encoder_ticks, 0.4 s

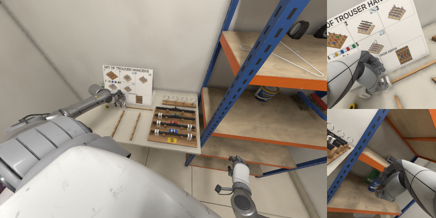R joints 42 53 -115 118 -44 -85 127, 447 -186 922, 49 5 -87, 87 7 49, 26, tips 15 30 134, 25 71 135, 6 72 136, -11 72 131. L joints -17 61 1 95 53 -38 33, 455 665 926, 10 -20 -98, -90 -43 0, 31, tips 15 -27 134, 26 -75 135, 7 -75 136, -11 -43 71. Torso joints 900. Base. Head 33 51. Camera 117 43 1593, 53 34 -78, 55 -84 0
2523,2656,737,3391,1549,1084,3489,26,15,30,134,25,71,135,6,72,136,-11,72,131,1851,2738,2060,3126,2648,1615,2418,31,15,-27,134,26,-75,135,7,-75,136,-11,-43,71,900,0,0,2048,2424,2627

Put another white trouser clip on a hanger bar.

2523,2656,737,3391,1549,1084,3489,26,15,30,134,25,71,135,6,72,136,-11,72,131,1862,2723,2046,3106,2641,1627,2407,32,15,-27,134,26,-75,135,7,-75,136,-11,-43,70,900,0,0,2048,2424,2627
